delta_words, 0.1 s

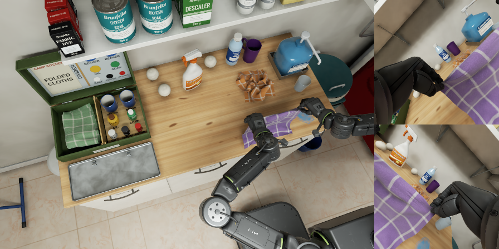R 494 995 472, -17 92 35, -40 -39 83, 0, tips 10 32 105, 18 40 105, 2 41 105, -11 38 102, -24 40 92. L 287 995 409, -6 93 37, 14 38 -92, 0, tips 14 -28 104, 18 -40 105, 7 -41 106, -10 -39 103, -23 -39 91. Base. Camera 2077, 1 93 37, 100 -1 0

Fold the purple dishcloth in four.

R left 5 down 16 away 17 tipnear 1 cw 1 open 1t505528487i498485493m503493496r500501500l500500500 L left 5 down 16 away 17 tipnear 1 ccw 1t502475489i498516492m497509495r500500500l500499500 B500500500
